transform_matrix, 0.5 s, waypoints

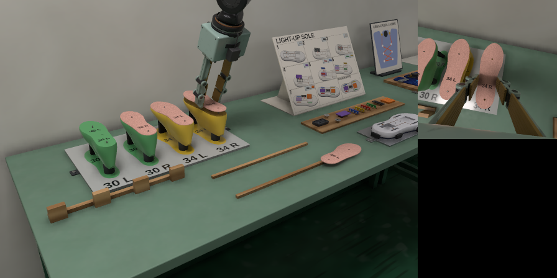R 398 -855 144, 2 -34 -94, -100 -6 0, 55. Camera 1027 97 570, -49 -75 -45, -83 55 0
matrix: 0.059 -0.998 0.021 0.398 -0.938 -0.063 -0.341 -0.855 0.341 0.000 -0.940 0.144; gripper: 0.055

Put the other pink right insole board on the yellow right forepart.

matrix: 0.059 -0.998 0.021 0.399 -0.938 -0.063 -0.341 -0.855 0.342 0.001 -0.940 0.133; gripper: 0.047
